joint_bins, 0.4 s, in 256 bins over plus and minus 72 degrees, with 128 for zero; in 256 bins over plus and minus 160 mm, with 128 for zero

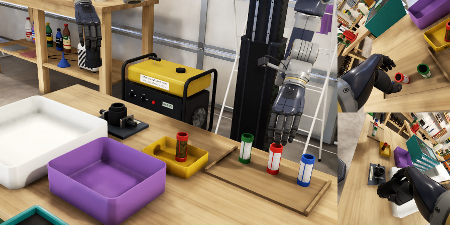R joints 80 74 -73 76 103 -85 -63, 457 -420 1051, 0 0 -100, 55 83 1, 41, tips 15 20 124, 22 76 126, 4 76 126, -12 68 122, -28 69 109. L joints -14 14 30 104 1 -80 -12, 497 262 927, 1 0 -100, -100 -8 0, 56, tips 15 -11 124, 21 -82 126, 4 -82 125, -13 -83 122, -28 -85 109. Torso joints 659. Base. Camera 1532 510 1429, -79 -45 -41, -51 86 5

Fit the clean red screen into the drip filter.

128 128 128 128 128 128 128 70 128 128 128 128 128 128 128 128 128 128 128 128 128 128 128 128 123 128 122 130 139 129 77 128 117 128 128 140 128 128 140 128 128 140 128 128 141 128 128 128 128 128
